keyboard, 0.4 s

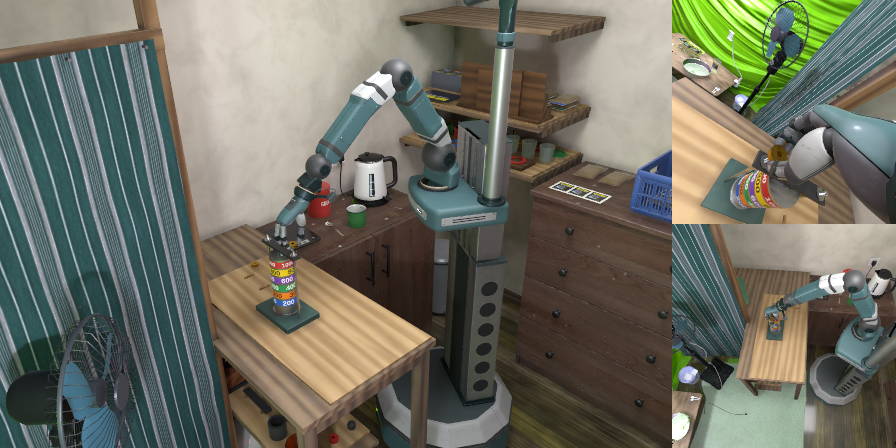R -169 812 1445, 0 100 0, -84 0 -54, 21, tips 15 28 124, 24 64 125, 6 63 125. Base. Camera 1116, -2 46 89, 100 5 0

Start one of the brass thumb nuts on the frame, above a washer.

> w1 x15
